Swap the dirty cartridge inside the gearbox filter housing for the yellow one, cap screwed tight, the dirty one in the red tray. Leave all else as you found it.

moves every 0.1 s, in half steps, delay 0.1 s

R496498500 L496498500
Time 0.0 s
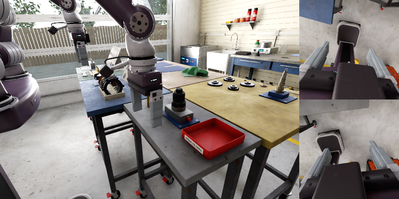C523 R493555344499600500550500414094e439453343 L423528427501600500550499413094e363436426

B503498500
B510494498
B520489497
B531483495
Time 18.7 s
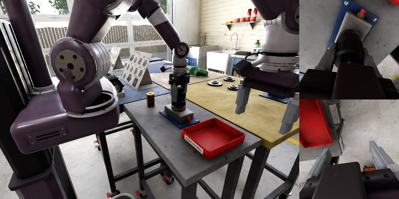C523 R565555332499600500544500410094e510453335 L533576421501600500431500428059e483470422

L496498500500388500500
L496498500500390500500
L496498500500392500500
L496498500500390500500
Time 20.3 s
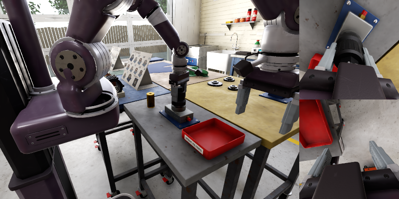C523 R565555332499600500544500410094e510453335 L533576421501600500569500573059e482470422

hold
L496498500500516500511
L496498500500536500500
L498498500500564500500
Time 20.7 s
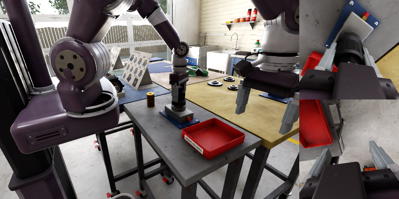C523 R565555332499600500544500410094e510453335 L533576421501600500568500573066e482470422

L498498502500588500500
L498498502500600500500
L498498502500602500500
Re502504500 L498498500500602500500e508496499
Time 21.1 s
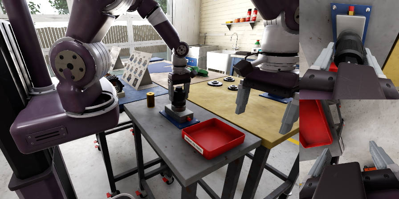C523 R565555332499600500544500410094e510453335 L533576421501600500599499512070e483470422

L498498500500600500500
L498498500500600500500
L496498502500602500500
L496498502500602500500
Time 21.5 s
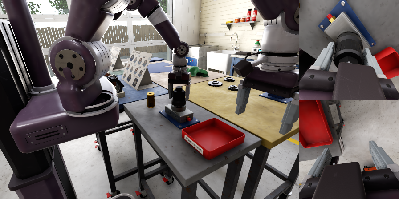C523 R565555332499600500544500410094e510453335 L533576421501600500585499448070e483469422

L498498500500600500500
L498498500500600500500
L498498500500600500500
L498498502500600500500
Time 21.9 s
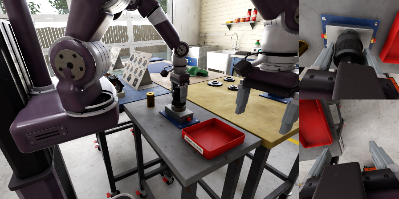C523 R565555332499600500544500410094e510453335 L533576421501600500525500403070e483469422

L496498502500600500500
L496498502500602500500
L498498500500600500500
L498498500500600500500
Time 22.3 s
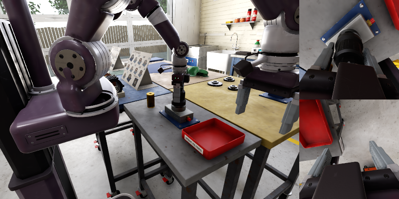C523 R565555332499600500544500410094e510453335 L533576421501600500451500413070e483469422

L496498500500600500500
L496498500500602500500
L496500500500602500500
L498500502500602500500
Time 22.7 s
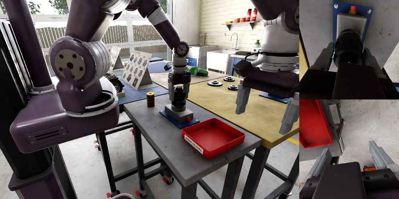C523 R565555332499600500544500410094e510453335 L533576421501600500404501471070e483469422

L498498502500598500500
L498498500500582500500
L498498500500558498460
L496498502500518498460
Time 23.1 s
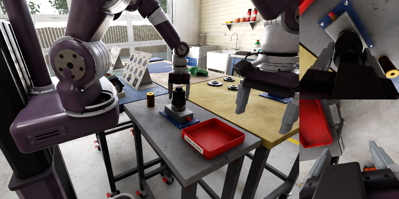C523 R565555332499600500544500410094e510453335 L533576421500600500408500540070e483470422

L498496502500478500460
L498496502500438500490
L498496502500410500490
L498496502500400500490
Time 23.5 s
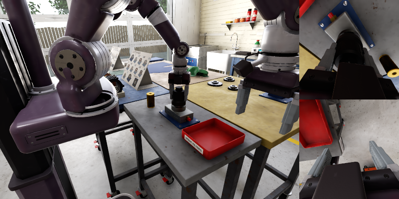C523 R565555332499600500544500410094e510453335 L533576421501600500404501529058e483470422

L496496502500396500500
L496496502500398500500
L496496502500398500500
L496496502500400500500
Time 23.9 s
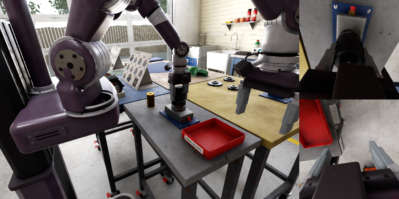C523 R565555332499600500544500410094e510453335 L533576421501600499415500447058e483469422

L496496502500398500500
L496496502500400500500
L496496502500398500500
L496496500500398500500
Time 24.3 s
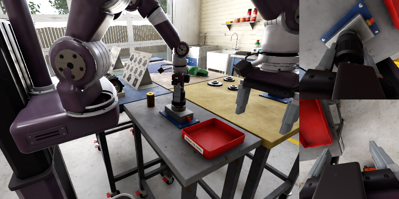C523 R565555332499600500544500410094e510453335 L533576421501600499467500406058e483469423

L496496500500398500500
L496496500500398500500
L496496500500400500500
L496496500500400500500
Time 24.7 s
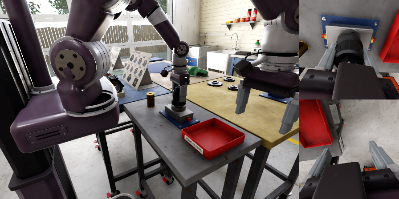C523 R565555332499600500544500410094e510453335 L533576421501600499542499409058e483469422

L496496500500398500500
L496496500500398500500
L496496500500398500500
L496494500500398500500
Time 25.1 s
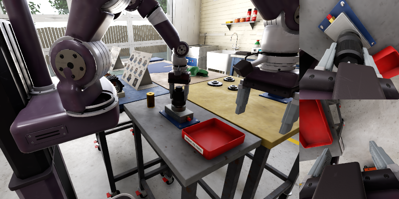C523 R565555332499600500544500410094e510453335 L533575421501600500593499464058e483469422

L496494500500400500500
L496492500500398500500
L496490500500402500500
L496490500500418500500
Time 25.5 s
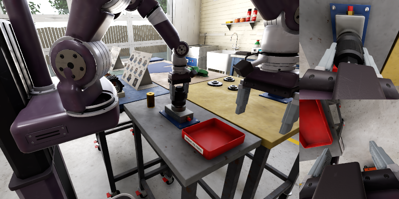C523 R565555332499600500544500410094e510453335 L533575421501600500592499538058e482469422

L496488500500440500500
L496488500500466500500
hold
hold
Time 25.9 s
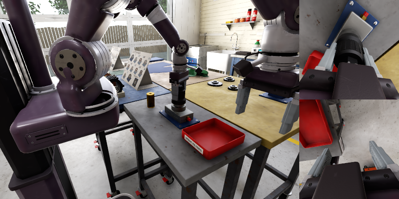C523 R564555332499600500544500410094e510453335 L533574421501600500565499576058e482468422

hold
hold
L498478500
R494498504 L496454500
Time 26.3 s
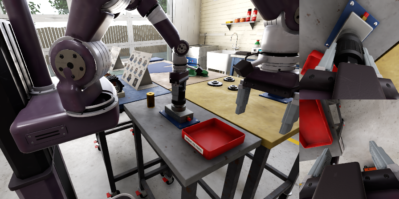C523 R565555332499600500544500410094e510453335 L533574421501600500565500576058e482469422

R488498525 L496426502
R480498550 L495412508
R473498574 L486422531
R467500593 L476444556
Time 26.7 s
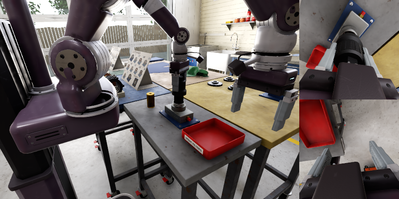C523 R563555337499600500544500410094e509452338 L533560421502600500565499576058e476461423

R463500601 L468472581
R462500603 L461490595
R463500601 L459498601
R463500601 L460498603
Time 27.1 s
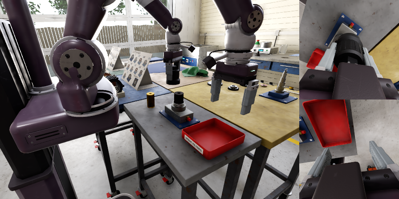C523 R555556358500600499544499410094e505450348 L527553437501600499565500576058e470455430

R461500601 L458500603500500502500
R463500601 L460500603
R464500603 L458500603
R464500603 L460500603
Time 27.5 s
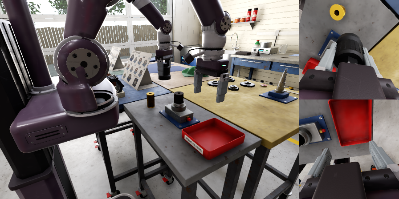C523 R548556379500600499544499410094e502450358 L518553459501600499565500576058e466454441

R463500601 L460498603
R463502601 L460498603
R463506601 L459500601
R465514597 L461500599
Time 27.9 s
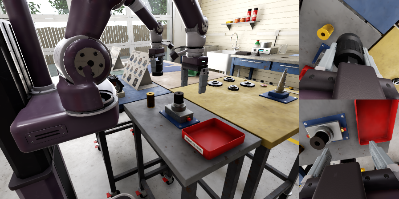C523 R540557402500600499544499410094e499453369 L510553482501600499565500576058e462455452

R472538582 L465498589
R479564562504502500500 L469498574
R486576533 L478500552
R495570510 L486498531
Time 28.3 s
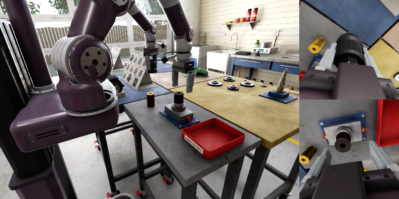C523 R533565419500600499544499410094e499460381 L502553501501600499565500576058e459458462

R500552500
R500532498502500500500 L498496500
R500514496
R498504496
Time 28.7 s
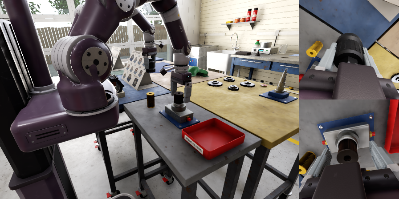C523 R533577421499600500543500410094e502467385 L501553506500600500565500576058e459459464

hold
hold
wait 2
R500498496 L500498496
R500496496 L502496494
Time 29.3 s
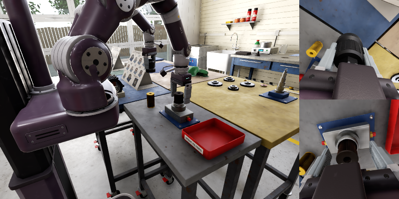C523 R533577421499600500543500410094e502468385 L501554506500600500565500576058e459459464

L502496494
hold
hold
R494508500500500500472
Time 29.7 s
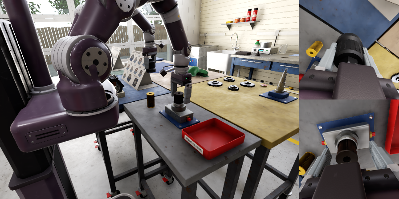C523 R533577421499600500543500410094e502468385 L501553505500600500565500576058e459459464

R490514503500500500460
R492510503500500500460
R496502500500500500460
R498498498502500500460
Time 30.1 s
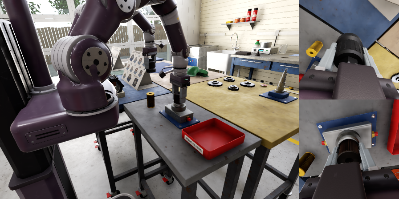C523 R531579422499600500543500410047e502469387 L501553505500600500565500576058e459459464

R500494496502500500490
R500474496500500500490
R500448498500500500490
R500424496
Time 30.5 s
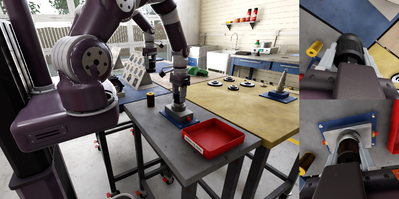C523 R531577422499600500544500410045e501467386 L501553505500600500565500576058e459459464

R501412492
R506426473
R514450451
R525482426
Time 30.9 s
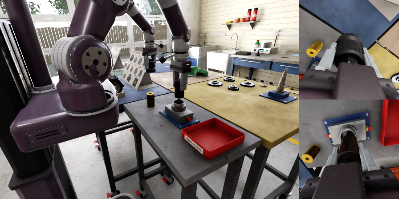C523 R532560418500600501544501410045e497456377 L501553505500600500565500576058e459459464

R531504407
R533514399
R532516397
R530516395
